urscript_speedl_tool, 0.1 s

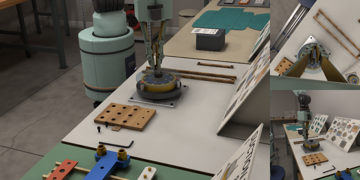R 43 493 1252, 0 100 0, 99 0 15, 8. Base. Camera 1413, -3 43 90, 100 6 0

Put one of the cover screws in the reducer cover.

speedl(in_tool([0.000, 0.000, 0.000, 0.00, 0.00, 0.00]), a=5)
rq_move(255)
set_base([0.000, 0.000, 0.00])
